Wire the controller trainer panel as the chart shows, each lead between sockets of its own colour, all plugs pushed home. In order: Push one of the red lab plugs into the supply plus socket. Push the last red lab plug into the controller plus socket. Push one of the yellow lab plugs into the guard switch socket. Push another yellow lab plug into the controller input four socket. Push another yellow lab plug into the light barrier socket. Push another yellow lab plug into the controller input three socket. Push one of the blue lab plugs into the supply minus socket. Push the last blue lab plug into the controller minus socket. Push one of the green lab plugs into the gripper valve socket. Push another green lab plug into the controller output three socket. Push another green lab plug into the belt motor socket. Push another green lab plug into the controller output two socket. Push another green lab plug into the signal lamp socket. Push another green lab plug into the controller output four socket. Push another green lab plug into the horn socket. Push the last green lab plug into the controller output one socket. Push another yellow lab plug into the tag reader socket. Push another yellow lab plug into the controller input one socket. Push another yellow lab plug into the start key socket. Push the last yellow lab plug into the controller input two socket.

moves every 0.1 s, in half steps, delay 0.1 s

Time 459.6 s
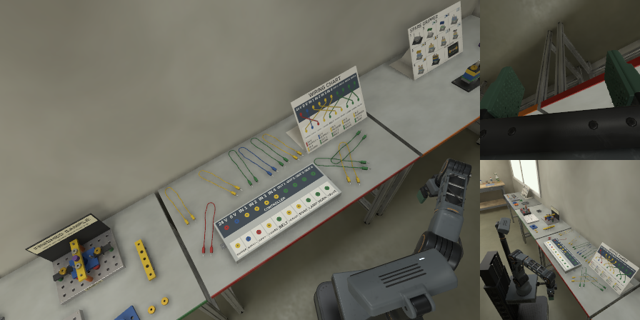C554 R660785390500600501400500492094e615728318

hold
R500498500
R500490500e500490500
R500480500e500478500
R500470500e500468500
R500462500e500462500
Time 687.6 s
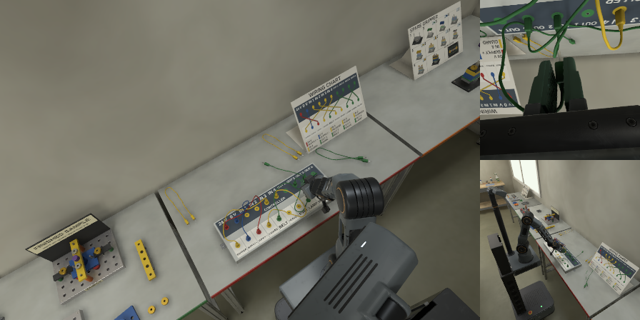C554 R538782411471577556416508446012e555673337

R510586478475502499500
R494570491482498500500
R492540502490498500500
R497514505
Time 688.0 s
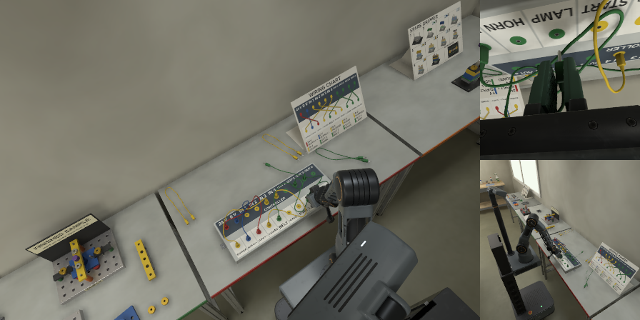C554 R542797406474585545414500449012e556677349

R498504502
hold
hold
R506502499
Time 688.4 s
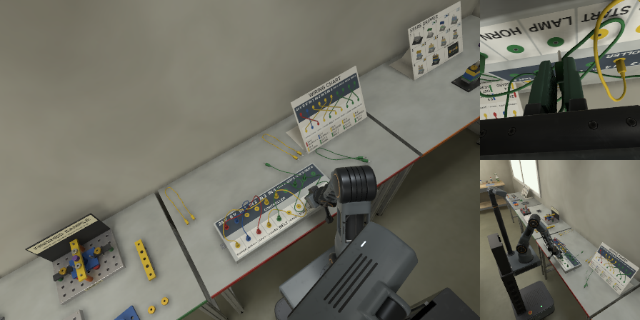C554 R542799407473586544414500448012e556679351

R510504498502500500500
R513504495
R511506496502502502500
R505510497
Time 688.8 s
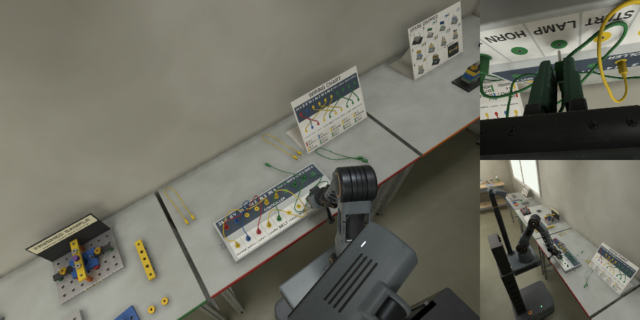C554 R543799406473586544414500448012e556679352

R500514502
R491508508
R486502511
R487500509
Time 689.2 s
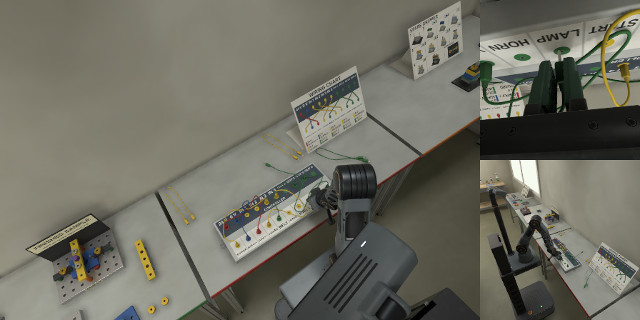C554 R544802407473585545414500449012e557680354

R495502503
R500504502
R500506500
R500510500
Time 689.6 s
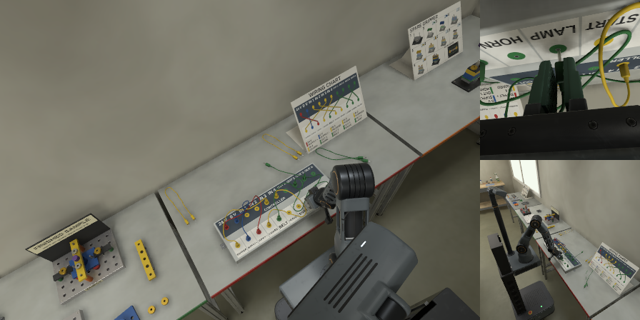C554 R542802408473585545414500449012e556681355

R500512500
hold
hold
hold
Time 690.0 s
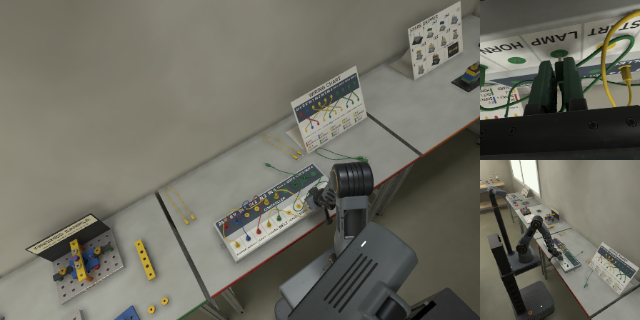C554 R542804408473585546414500449012e556682357

R500510498
R500518498
R500524498
R500522498
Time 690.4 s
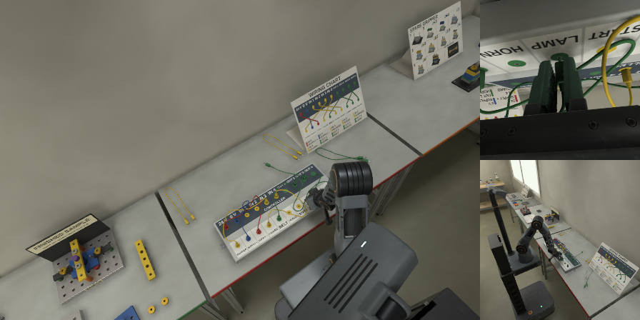C554 R542805408473585546414500449012e556683358

R500518498
hold
hold
hold
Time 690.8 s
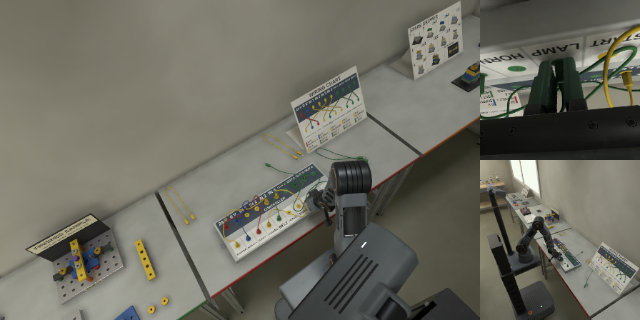C554 R542807408473584547414500449012e556684360

hold
R500500502500500500500
hold
hold
hold
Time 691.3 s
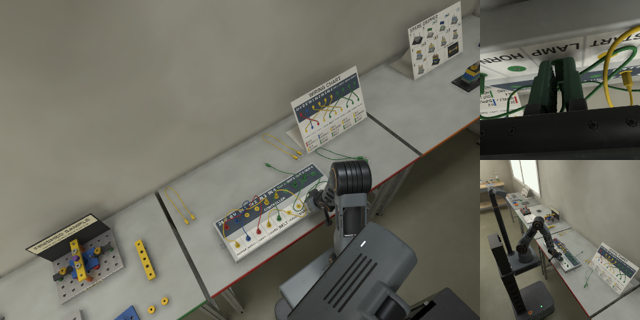C554 R542807408473584546414500449012e556684359

R500500500500500500514
R500500500500500500512
hold
hold
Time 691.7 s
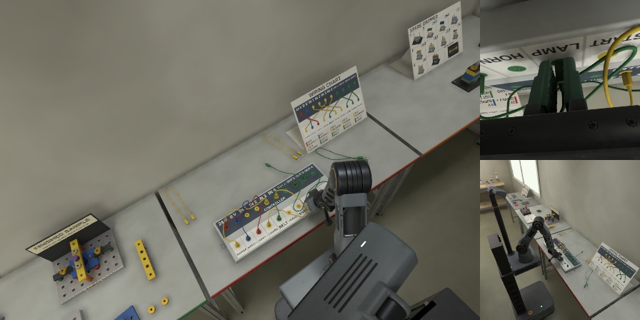C554 R542807408473584546414500449012e556684359

hold
hold
R500498502500500500508
R504480509504500499500
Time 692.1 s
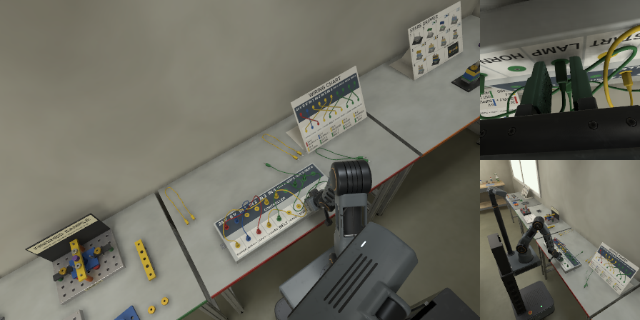C554 R542806408473584546414500449024e556684359

R506456521512502500500
R508422531521508502500
R510392539526512505500
R507376544527516511500
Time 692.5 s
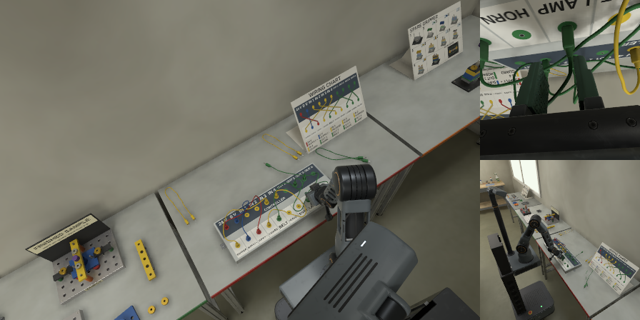C554 R544795413474579556412505452032e556679353

R501376543522522516500
R487388546514528528500
R473404546506532538500
R466428546499534543500
